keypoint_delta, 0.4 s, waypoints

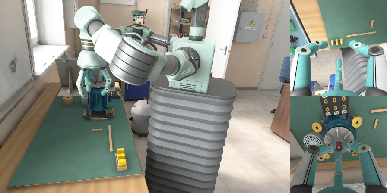R -251 350 1135, 0 100 0, -43 0 -90, 14, tips 0 -14 146, 15 8 146, -11 6 146. L -175 259 693, 0 100 0, -55 0 83, 59, tips 0 38 147, 33 -19 146, -33 -19 146. Base. Camera 576, 2 36 93, 100 -6 0

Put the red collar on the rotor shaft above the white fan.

R500500500503500504498500495t500496501i502501501m497501501 L500500500498500504503500496t500500500i500500500m499500500 B500500500
